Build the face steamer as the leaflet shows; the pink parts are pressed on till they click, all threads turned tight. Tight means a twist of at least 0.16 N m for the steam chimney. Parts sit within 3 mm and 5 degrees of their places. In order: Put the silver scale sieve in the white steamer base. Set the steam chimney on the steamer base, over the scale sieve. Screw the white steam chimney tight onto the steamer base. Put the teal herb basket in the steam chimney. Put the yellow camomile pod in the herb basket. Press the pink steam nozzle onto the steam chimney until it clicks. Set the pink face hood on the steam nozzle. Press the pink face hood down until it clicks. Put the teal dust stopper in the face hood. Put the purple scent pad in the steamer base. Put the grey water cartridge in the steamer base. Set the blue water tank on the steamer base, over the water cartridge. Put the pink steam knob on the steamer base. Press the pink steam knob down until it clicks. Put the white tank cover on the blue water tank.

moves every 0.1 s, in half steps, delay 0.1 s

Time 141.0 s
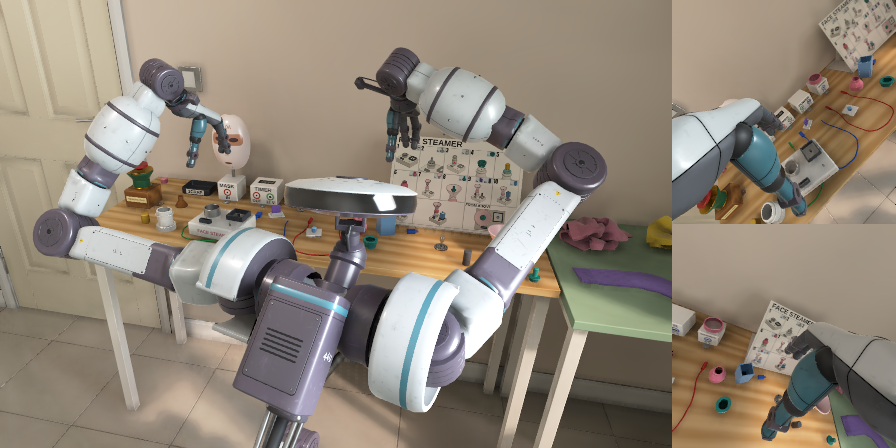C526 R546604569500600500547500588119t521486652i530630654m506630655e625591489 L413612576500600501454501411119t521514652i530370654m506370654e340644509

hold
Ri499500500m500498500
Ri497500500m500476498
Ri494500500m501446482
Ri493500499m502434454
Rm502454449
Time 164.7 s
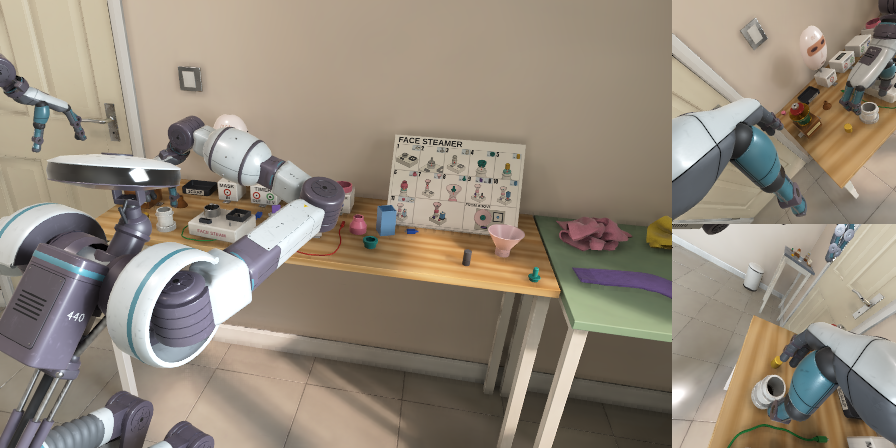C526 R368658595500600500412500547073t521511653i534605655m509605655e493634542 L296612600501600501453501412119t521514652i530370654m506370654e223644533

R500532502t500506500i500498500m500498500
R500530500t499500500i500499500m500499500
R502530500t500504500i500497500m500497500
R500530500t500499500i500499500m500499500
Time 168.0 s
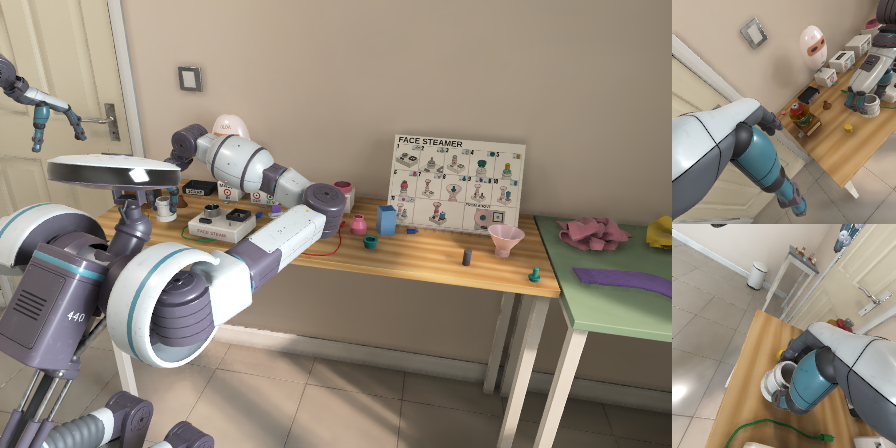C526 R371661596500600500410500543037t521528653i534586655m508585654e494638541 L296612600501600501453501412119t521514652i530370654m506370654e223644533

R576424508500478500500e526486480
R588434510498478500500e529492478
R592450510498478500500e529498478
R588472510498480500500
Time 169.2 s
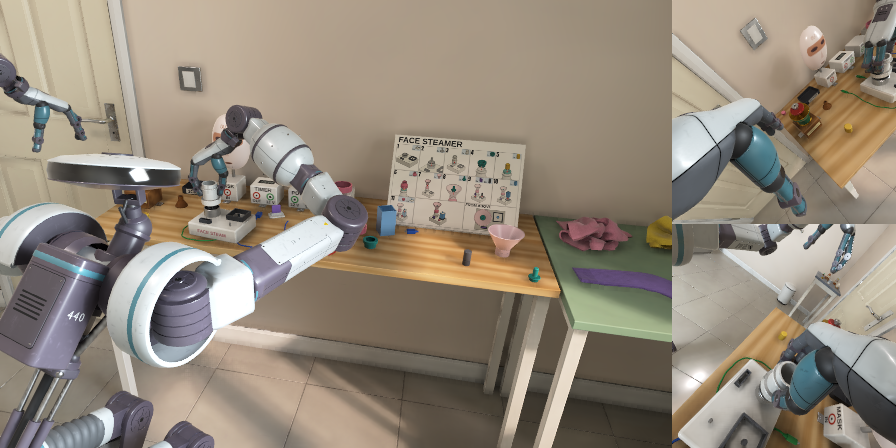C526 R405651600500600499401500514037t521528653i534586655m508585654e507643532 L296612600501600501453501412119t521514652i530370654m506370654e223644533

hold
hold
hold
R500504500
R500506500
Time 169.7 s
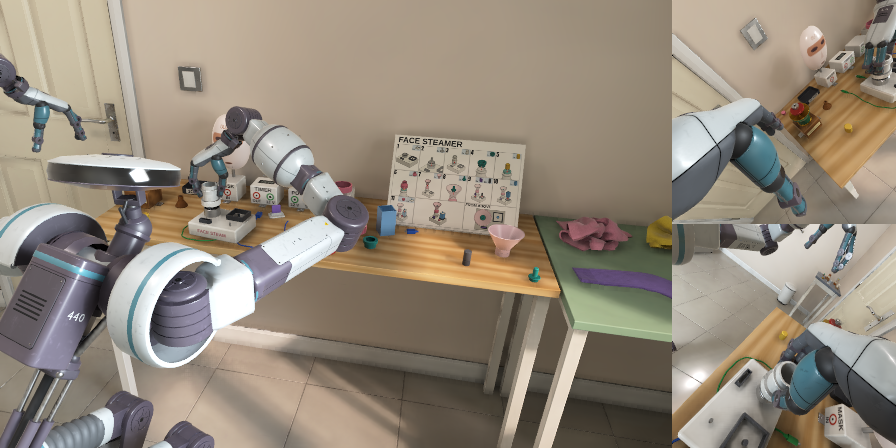C526 R405652599500600500401500514037t521528653i534586655m508585654e507643531 L296612600501600501453501412119t521514652i530370654m506370654e223644533

R500508500
R502508500
R502510500
R500510500
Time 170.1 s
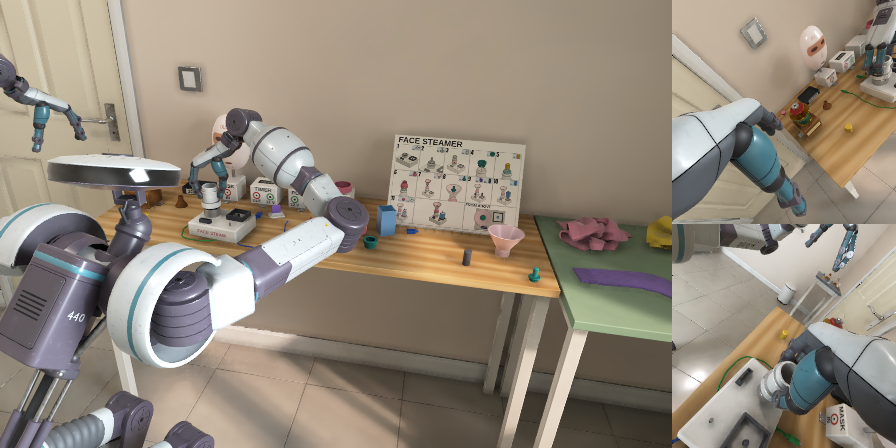C526 R405653599500600500401500514037t521528653i534586655m508585654e508644531 L296612600501600501453501412119t521514652i530370654m506370654e223644533

R500510500
R500510500
R500510500
R500508500
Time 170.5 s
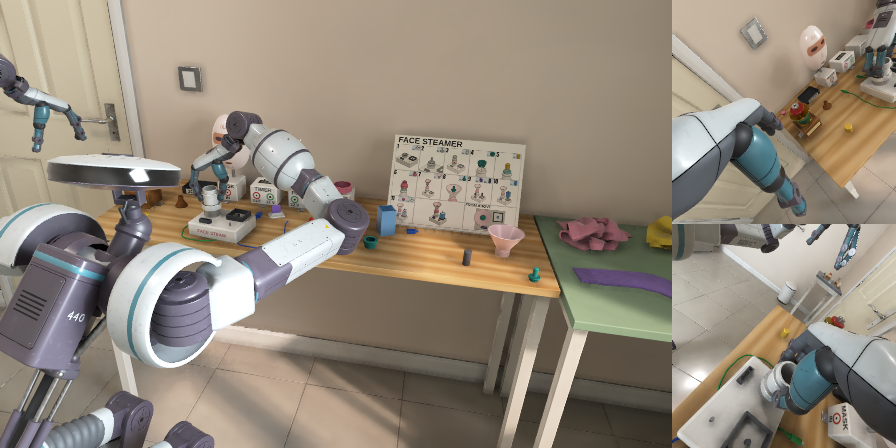C526 R405655599500600500401500514037t521528653i534586655m508585654e508645531 L296612600501600501453501412119t521514652i530370654m506370654e223644533

R500506500
hold
hold
R500502498500530500500
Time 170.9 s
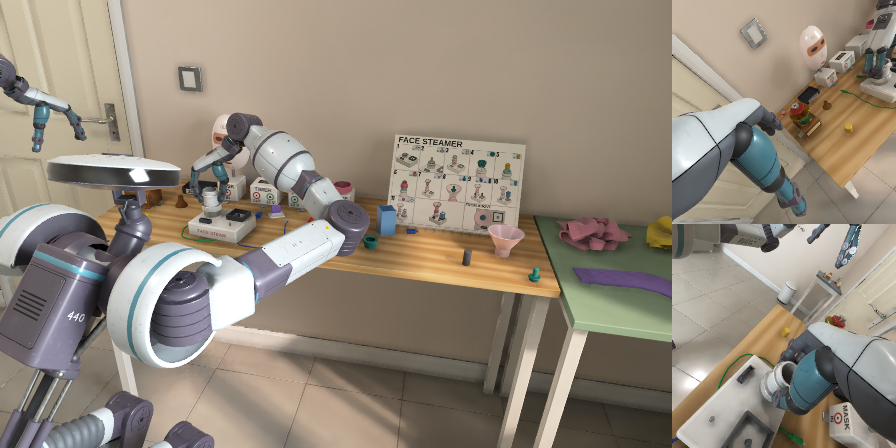C526 R405656599500600500401500514037t521528653i534586655m508585654e508646531 L296612600501600501453501412119t521514652i530370654m506370654e223644533

R500502500500560498500e534470467
R500502498500580500500
R500502500500588500500
R500502500500592500500
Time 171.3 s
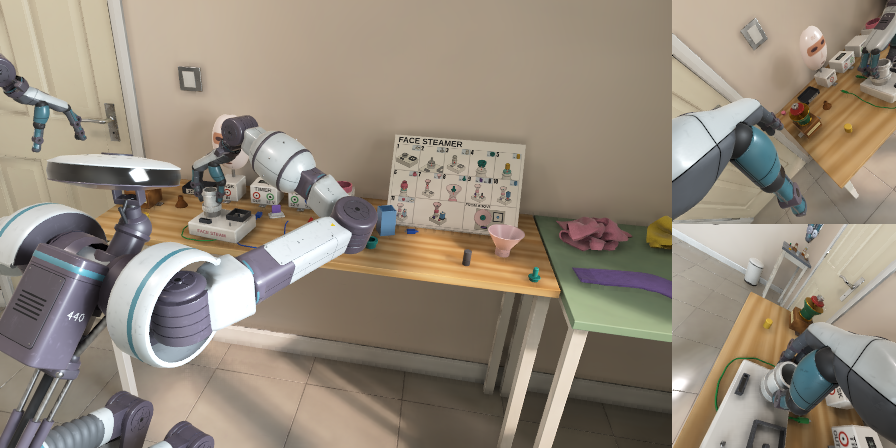C526 R405656599500600499415501552037t520528653i534585655m508585654e513641526 L296612600501600501453501412119t521514652i530370654m506370654e223644533

R500502500502592500500
R500502500502592500500e494450499
R500502500502594498500
R498504500500598498500
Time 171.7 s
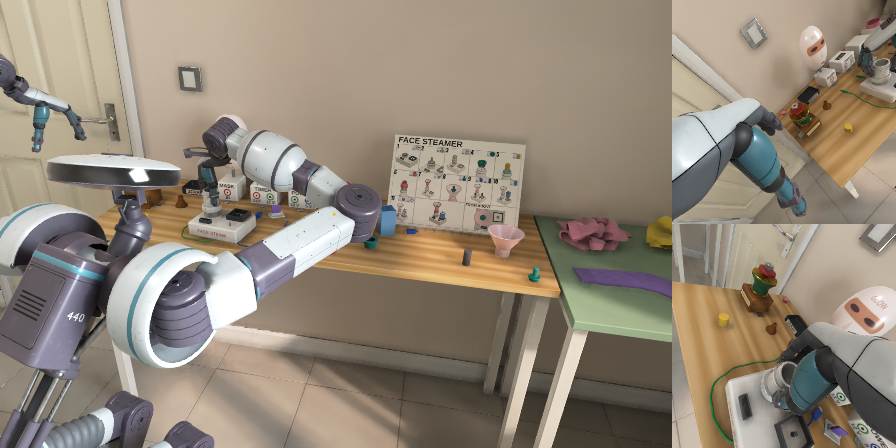C526 R406656599500600499463501593037t520528653i534585655m508585654e515631522 L296612600500600501453501412119t521514652i530370654m506370654e223644533

R498504500500602498500
R498504500500608498500e426434548
R498504500500606498500e419422545
R498504500499596496500e417398529
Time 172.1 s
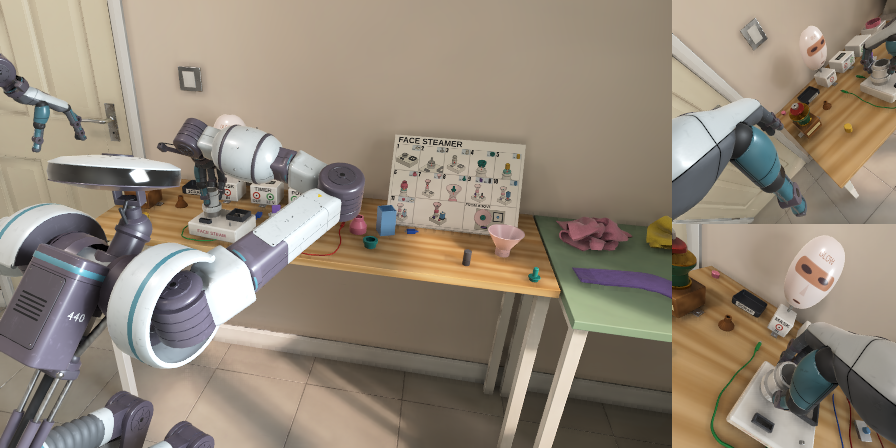C526 R406656599499600499524501597037t520528653i534585655m508585654e506620529 L296612600500600501453501412119t521514652i530370654m506370654e223644534

R498502500499574496500e430414519
R498502500499540496500t504526493
R500502500500514498500
hold
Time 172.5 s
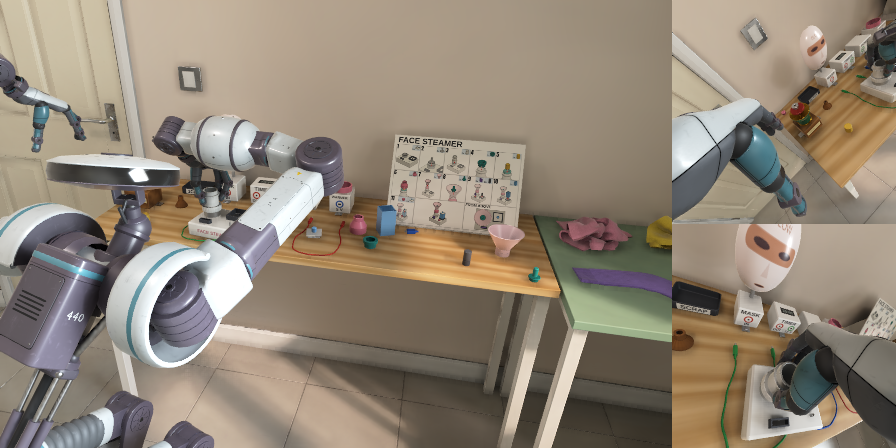C526 R406656599500600500569500572037t520528653i534585655m508585654e493605533 L296612600501600501453501412119t521514652i530370654m506370654e223644533

hold
R498504502t503522495i498488497m500491497
R498504502500498500500t501509499i499495499m500496499
Rt500499500i500501500m500499500
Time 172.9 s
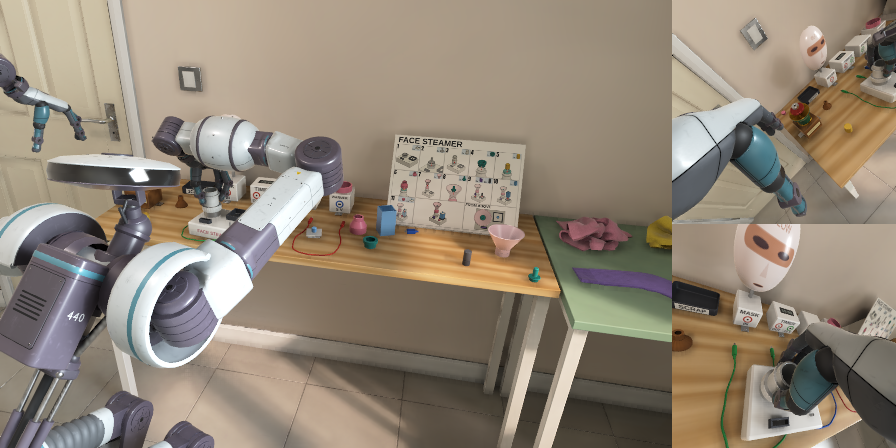C526 R406656599500600500569500572037t521528653i534585655m508585654e492605534 L296612600500600501453501412119t521514652i530370654m506370654e223644533

Rm500501500
Ri500501500
R498502500498496500500t501500500i500501500m500501500
R498502500500470500500t500499500i500502500m500502500
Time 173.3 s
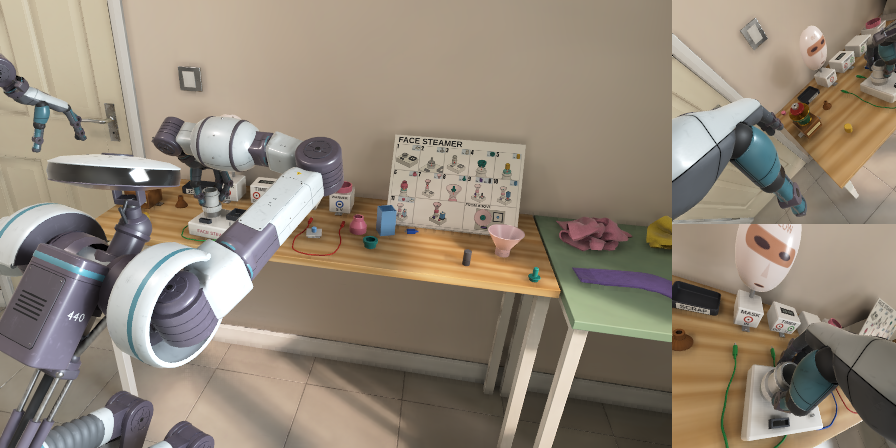C526 R406657599500600500569500573041t520525653i534587655m508586654e493605534 L296612600500600501453501412119t521514652i530370654m506370654e223644533

R500500500500442500500t501495500i500506500m500506500e549518471
R502500500500414502500t501496500i500505500m501506500
R502498500500396502500t501499500e588552448
R502500500500392502500m500501500e584556446
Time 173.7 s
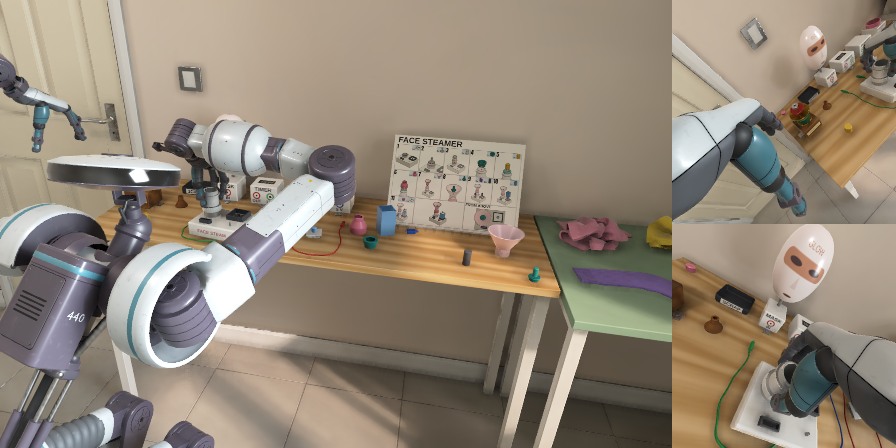C526 R405657599501600499531501595050t521522653i534592655m509593655e501609529 L296612600501600501453501412119t521514652i530370654m506370654e223644534

R500498500500396502500t500502500e568550453
R500498500501402504500m500499500e555554462
R500498502501406504500
R502498502501410504500
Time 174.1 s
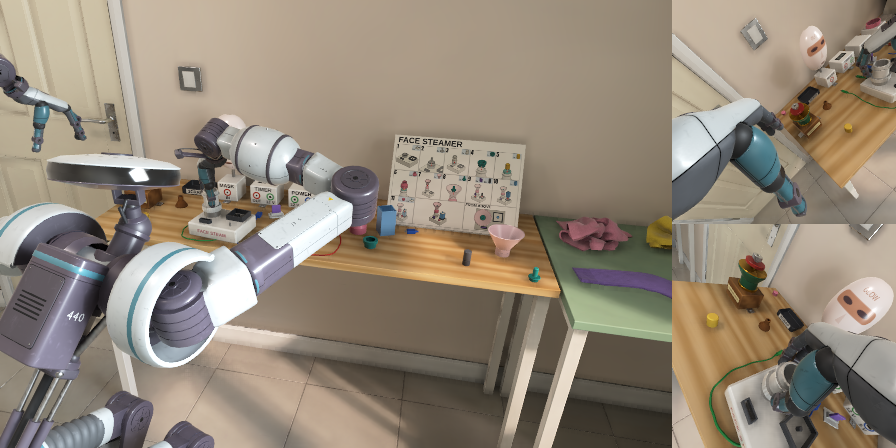C526 R405657599501600499461501592049t521524653i534593655m509593655e514619520 L296612600501600501453501412119t521514652i530370654m506370654e223644533

R500500502500412502500
R500500502498412502500e493562521
R500500500498408502500
R500498500498404502500
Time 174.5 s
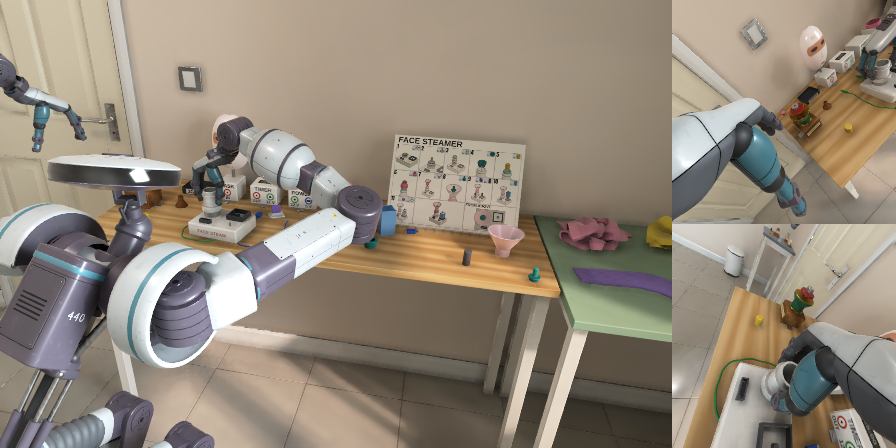C526 R405657599501600500415501552048t521524653i534593655m509592655e516632522 L296612600500600501453501412119t521514652i530370654m506370654e223644534

R500500500498400500500
R498500502498396500500e428532566
R498500500498394500500e424502563
R498498500498404500500
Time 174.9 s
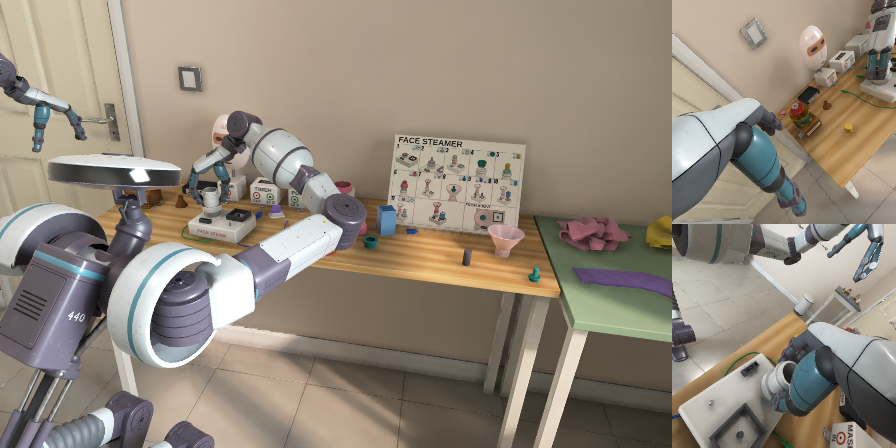C526 R405657599500600500401500485048t521524653i534593655m509592655e506642532 L296612600500600501453501412119t521514652i530370654m506370654e223644533

R498498500500422498500e439476542
R500500500498456498500
hold
R502498500500498498500
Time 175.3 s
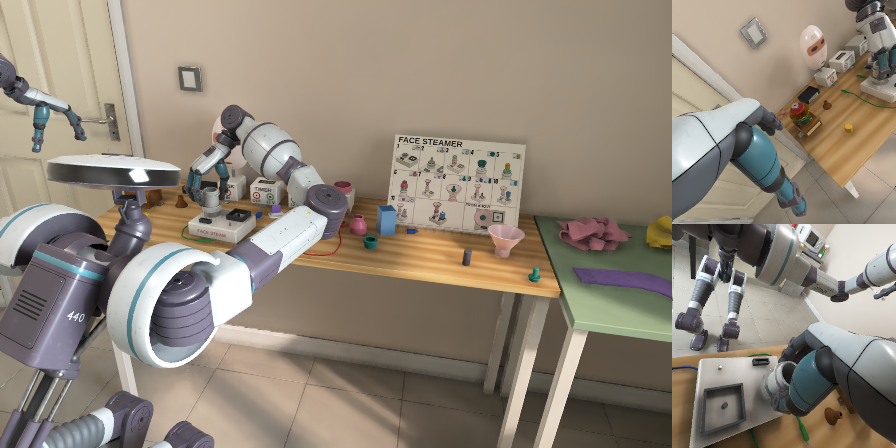C526 R405657599500600499417499444048t521524653i534593655m509592655e495639541 L296613600501600501453501412119t521514652i530370654m506370654e223644534

hold
Ri500499500m500499500
R498500498t500504500i500495500m500496500
Rt500505500i500494500m500495500
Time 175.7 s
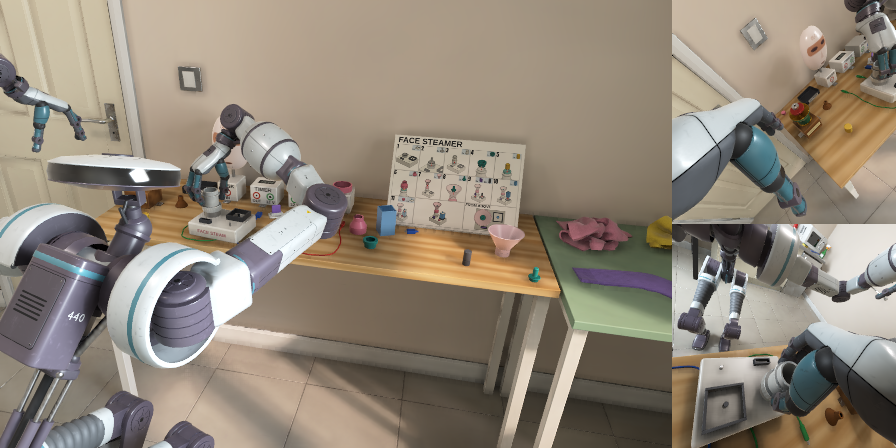C526 R405657599500600500417500444047t521524653i534592655m509592655e494639541 L296612600501600501453501412119t521514652i530370654m506370654e223644534

R499500496500502500500t500505500i500494500m500495500
Rt500499500i500494500m500495500
Ri500494500m500495500
Rt501507499i499497499m500498499
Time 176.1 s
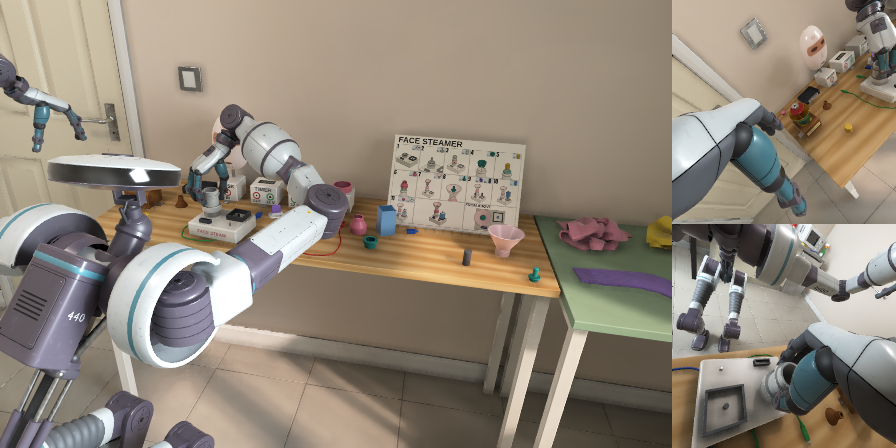C526 R405657599500600500417500444040t521525654i534586655m509586655e495639541 L296612600500600501453501412119t521514652i530370654m506370654e223644534

R500500500500518500500t502519497i499494498m500495498
R500500502500546500500t503528493i499490497m500491496e540494470
R500500500500576500500t503529493i499489497m499490496
R500500498500598500500t503528493i498487497m499488496e582478433
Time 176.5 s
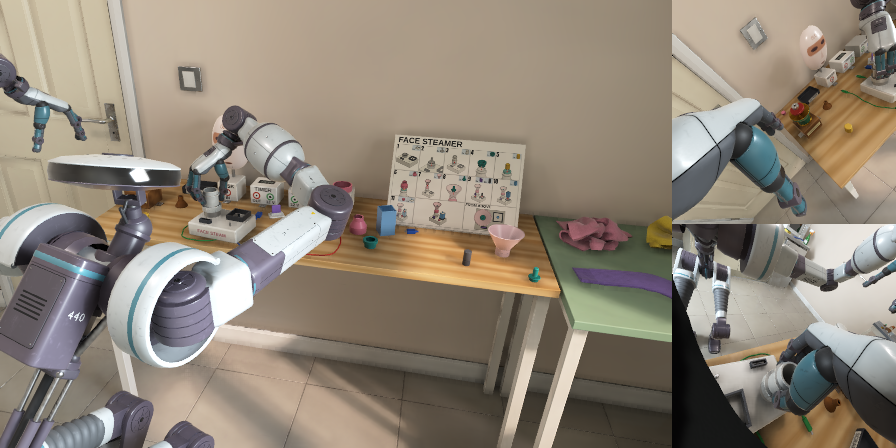C526 R405657599501600500410501456037t521527653i534584655m509585654e498638539 L296613600501600501453501412119t521514652i530370654m506370654e223644533

R500500500500606502500
R500500500502604502500e569448428
R500500500502598502500
R500500498502592502500
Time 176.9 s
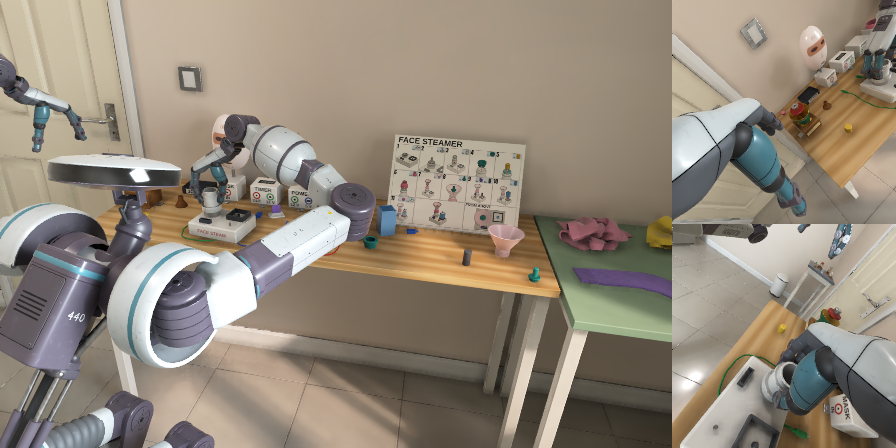C526 R405657599501600499405502532036t520528653i534584655m509585654e512632526 L296612600501600501453501412119t521514652i530370654m506370654e223644533

R500500498502586502500e522432457
R500500500502584500500
R500500500502584500500e494446489
R500502498502586500500e484496516 Le500498500
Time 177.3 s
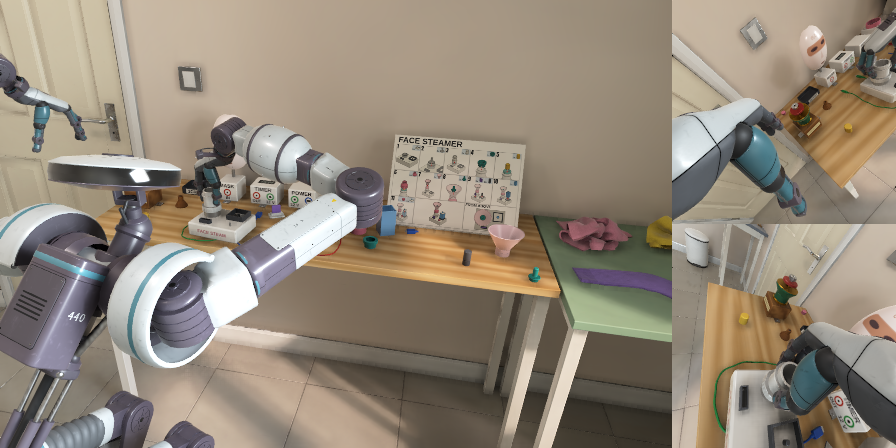C526 R405657599500600499440501580036t520528653i534584655m508585654e517618517 L296612600501600501453501412119t521514652i530370654m506370654e223644534

R500502500500592498500e468538549
R500502500500600498500e450526561
R500502500500606498500
R500502498499612496500
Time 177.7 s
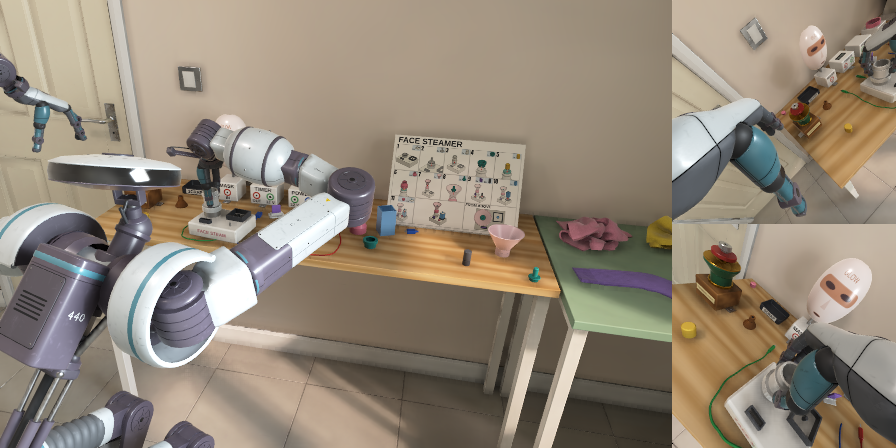C526 R405657599499600499502501600036t520528653i534585655m508585654e512621524 L296612600500600501453501412119t521514652i530370654m506370654e223644533

R500502498499606496500e412434550
R500502498499590496500e416416533
R500502498499562496500
Re467464508
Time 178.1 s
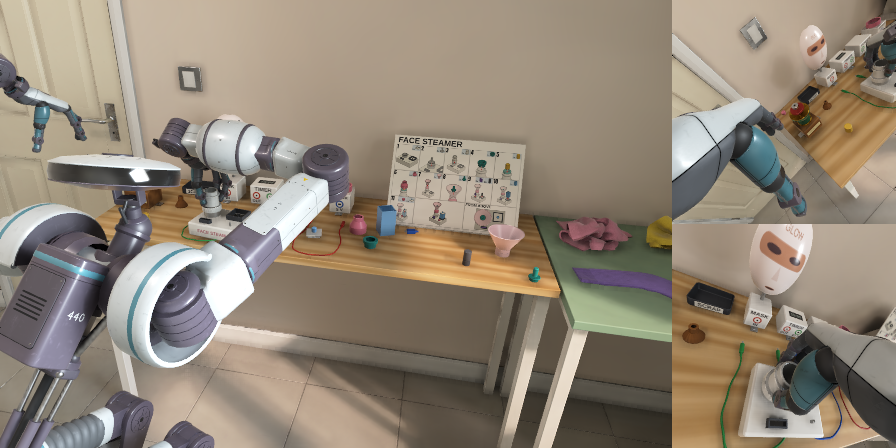C526 R406657599499600500564501577036t520528653i534585655m508585654e497609532 L296612600500600501453501412119t521514652i530370654m506370654e223644534

R500502498
Rt504526494i498485496
hold
Rt503519496i498490497m500491497
R502502498t501505499i499497499m500497499
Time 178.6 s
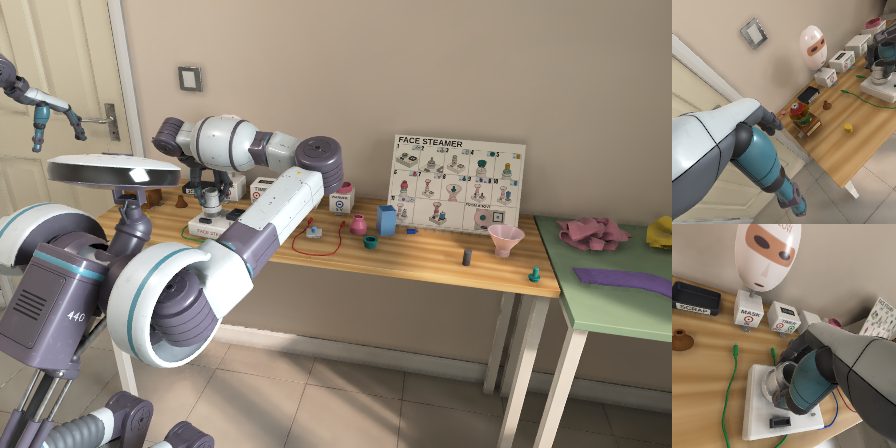C526 R406657599500600500569500572036t521528653i534585655m509585654e493604533 L296612600500600501453501412119t521514652i530370654m506370654e223644533

Rt500499500i500501500m500501500
hold
R502502498t499499500
Ri500501500m500501500
R502500498500492500500t499497500i500503500m500503500
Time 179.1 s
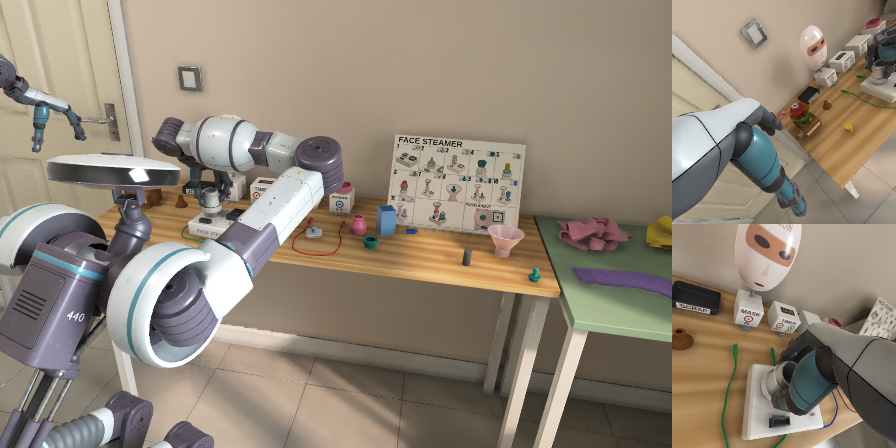C526 R406657599500600500569500573040t521526653i534587655m509587655e493604533 L296612600501600501453501412119t521514652i530370654m506370654e223644533

R500500500500468500500t500495500i499507500m500506500
R500500500500440500500t500496500m500504500
R502500500500412500500t501500500i499502500e575538456
R502498500500396500500
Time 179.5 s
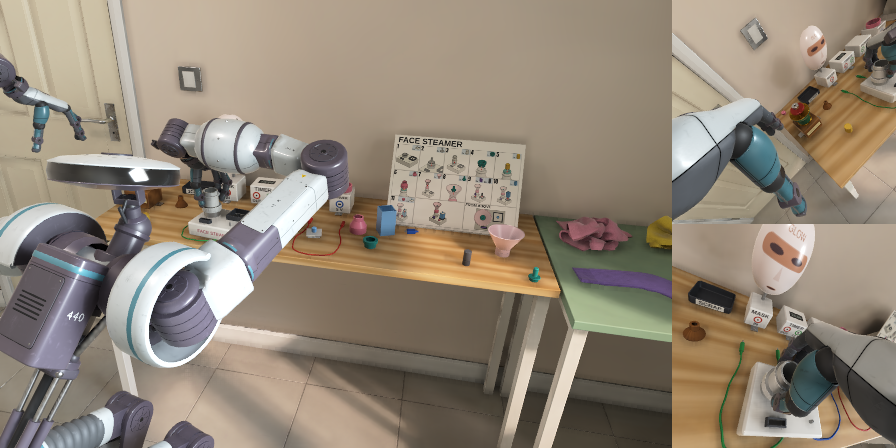C526 R406657599500600500558500581049t520523653i534592655m509592655e498607531 L296612600501600501453501412119t521514652i530370654m506370654e223644533

R502498500500394502500e578562451
R502500502500398502500e568552453
R500498500501402504500
R500498500501406504500e538560479
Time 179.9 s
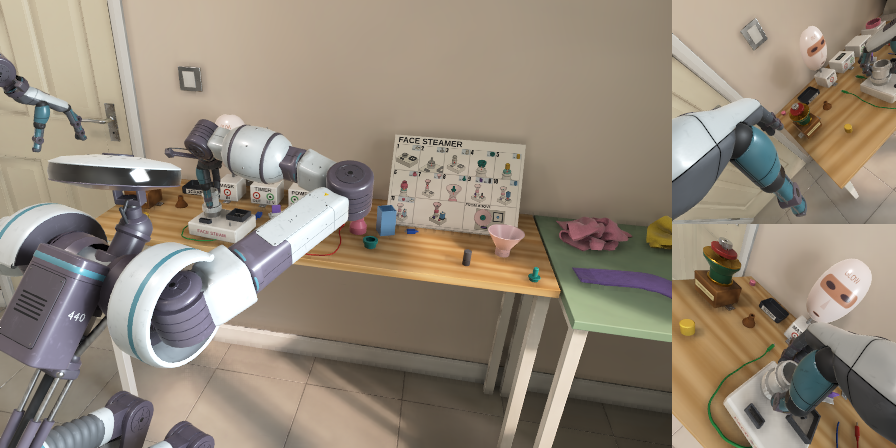C526 R406657599502600499484501599049t521524653i533593655m509592655e512617522 L296612600501600501453501412119t521514652i530370654m506370654e223644533

R502500502499408504500
R500500502498410502500
R500500502498410502500
R500500502500406502500e473560538
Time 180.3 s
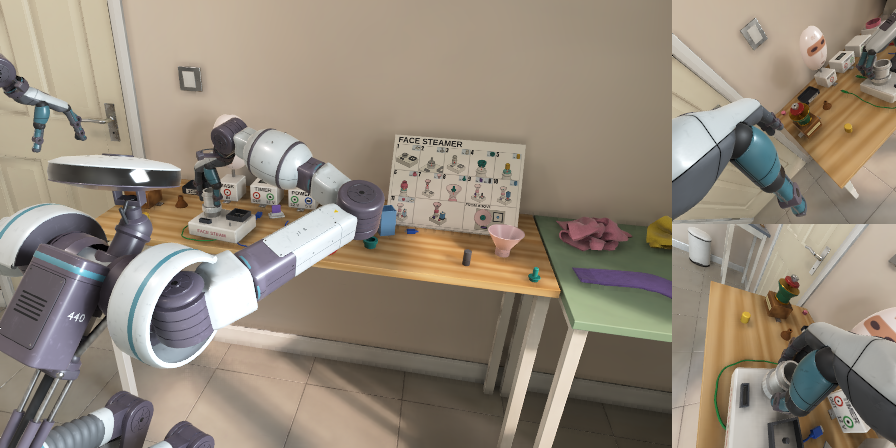C526 R406657599501600499428501569048t521524653i533593655m509592655e517629520 L296612600501600501453501412119t521514652i530370654m506370654e223644534

R500500502498402502500
R500500500498398500500
R498500500498392500500e424534569
R498500500498396500500e424502563
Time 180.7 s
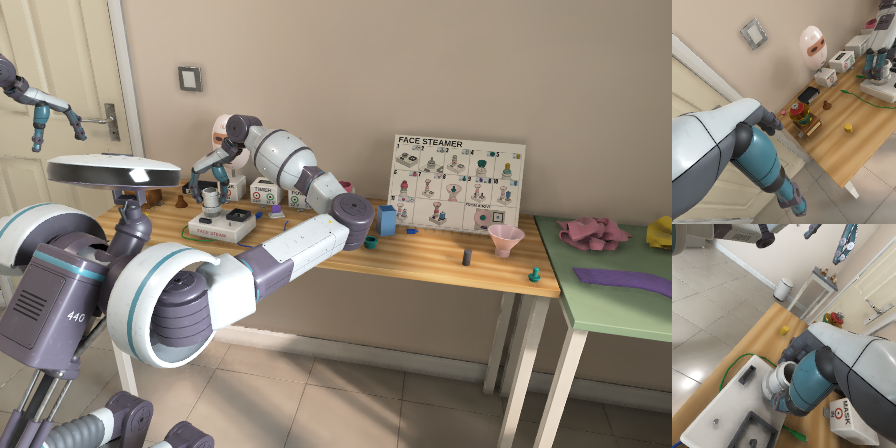C526 R406657598500600500400500510048t521524653i533593655m509592655e510641529 L296612600500600501453501412119t521514652i530370654m506370654e223644533

R498498500498408500500
R498500500500436498500e445488540
R498500500500468498500
hold
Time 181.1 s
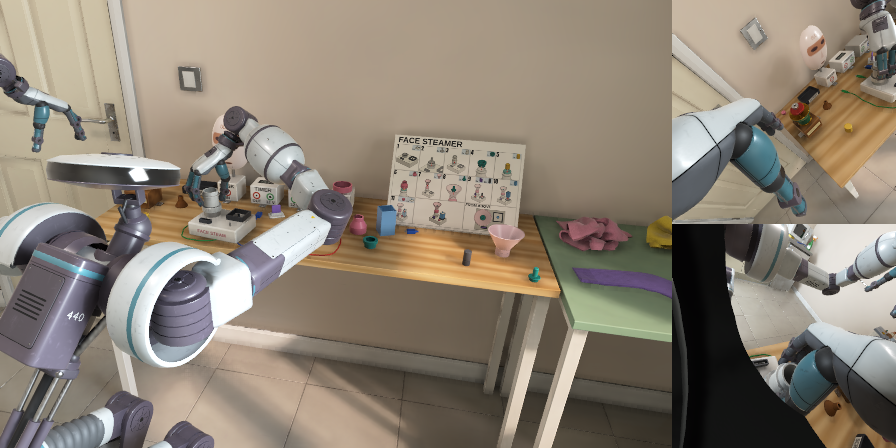C526 R405657598499600500413499450048t521524653i533593655m509592655e496642540 L296612600500600501453501412119t521514652i530370654m506370654e223644533

hold
hold
R500500502t500503500i500496500m500498500
R500500502500502500500t500506500i500493500m500495500
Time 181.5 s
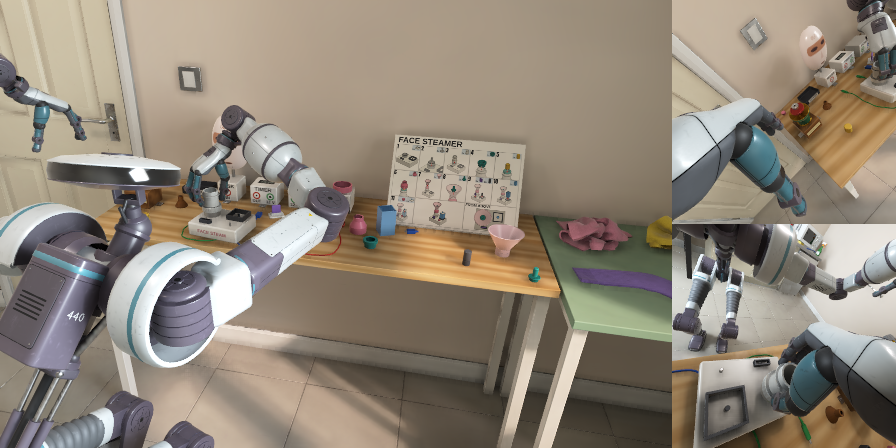C526 R405657598500600500416500447048t521524653i533593655m509592655e495641540 L296612600500600501453501412119t521514652i530370654m506370654e223644533

R500500502i500493500m500495500
Rt500500499i500493500m500495500
Rt500501500i500497500m500499500
R498502500500504498500t501511498i500494498m500496498
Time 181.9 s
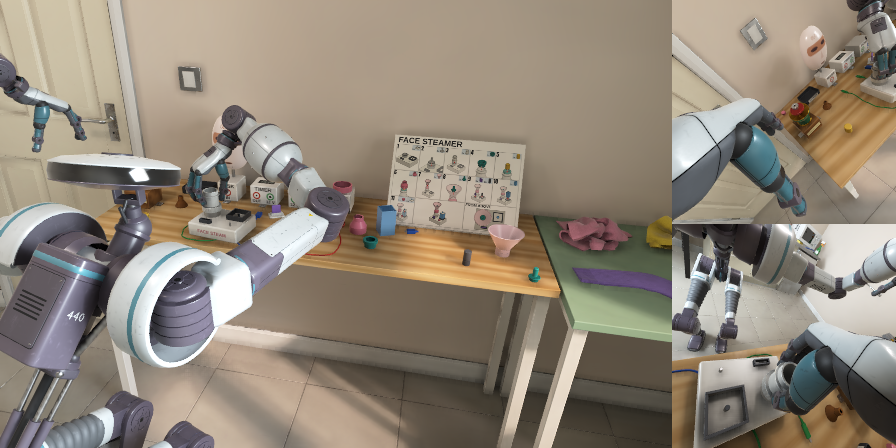C526 R405657599500600500415500447041t521525653i533586656m509587655e495641540 L296612600500600501453501412119t521514652i530370654m506370654e223644533

R500502502500528498500t501522496i499490497m500492497
R500500502500558500500t502529493i499487496m500489496e550496465
R500500500500586502500t502527493
R500500500500602502500t502527493i498486496m500489496e582474431
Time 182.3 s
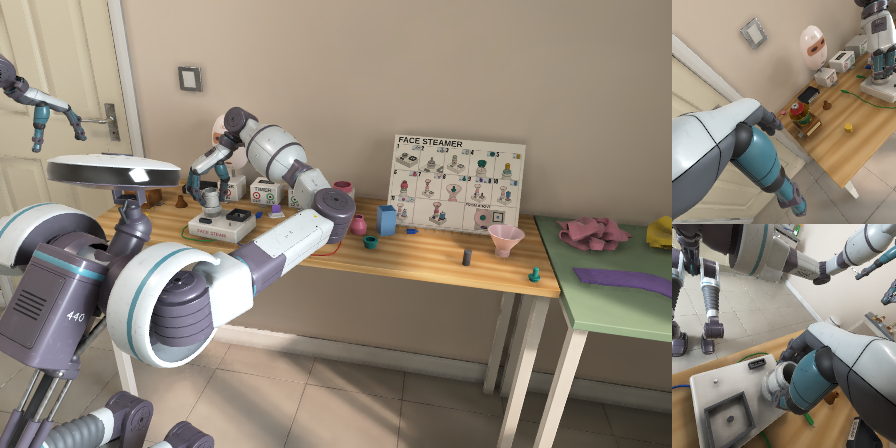C526 R406657599501600499404501471037t521528653i535585655m509586654e499640537 L296613600501600501453501412119t521514652i530370654m506370654e223644533

R500500500500606502500
R500500500502602502500t503526493
R500500500502596502500e545440444
R500500500502592502500
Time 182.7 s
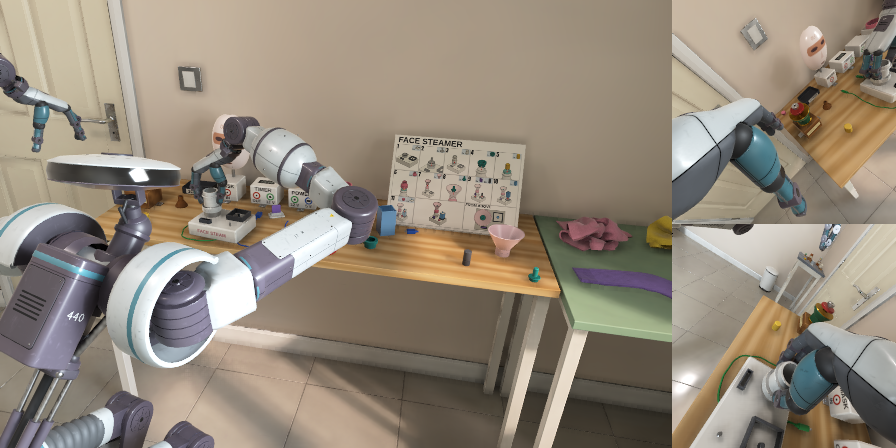C526 R405657599501600499409501542037t521528653i535585655m509586654e513633525 L296612600501600501453501412119t521514652i530370654m506370654e223644533

R500500500502588500500
R500500500502586500500e500444484
R500500502502586500500e487484510
R502500502502590500500e473520536
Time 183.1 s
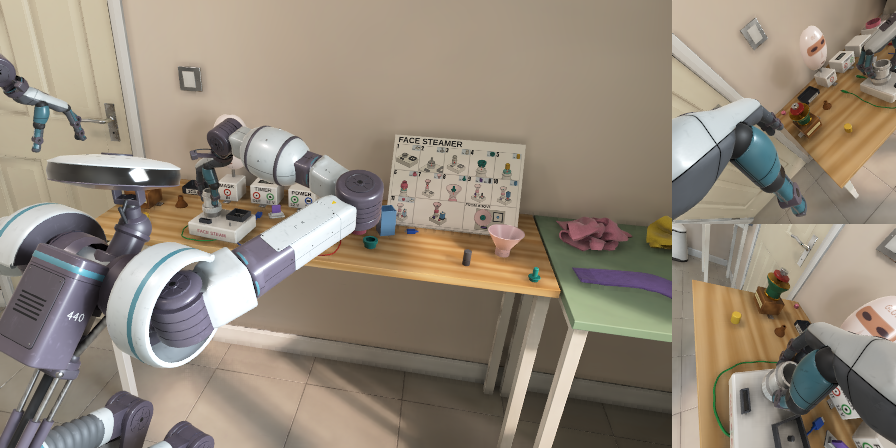C526 R405657599500600499450501586037t521529653i535585655m509586654e517620518 L296612600501600501453501412119t521514652i530370654m506370654e223644533

R502500502500598500500
R500502500500604498500
R500502500499608496500
R500502500501606496500
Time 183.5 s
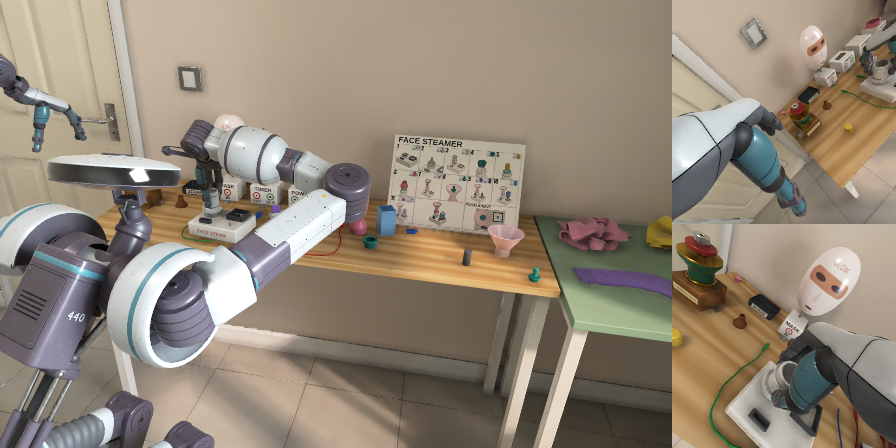C526 R406657599499600499507501600037t522529653i535585655m509586654e509619525 L296612600500600501453501412119t521514652i530370654m506370654e223644534

R500500500500594498500e419442543
R502500500500570498500e432428521
R502500500500538498500
hold
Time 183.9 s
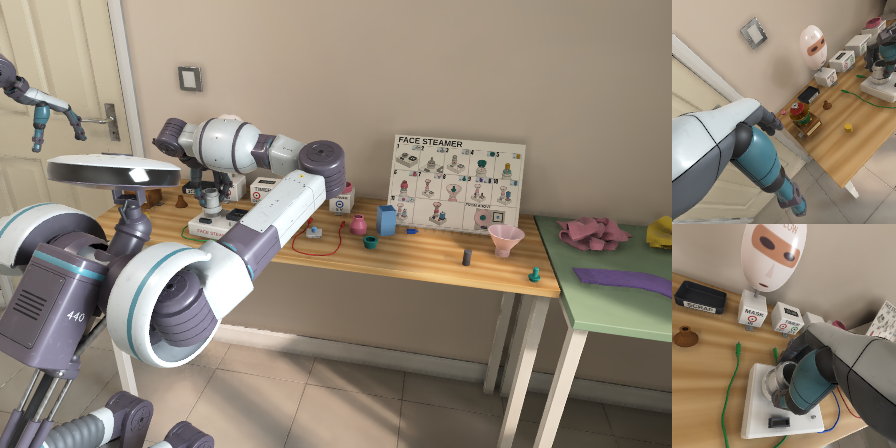C526 R406657599499600500568500573037t522529653i535585655m509586654e494607533 L296613600500600501453501412119t521514652i530370654m506370654e223644534

hold
Rt503523494i497487497m499490497
R504500499500496498500t501510498i499495499m500496499
Rt499500500i501500500m500501500
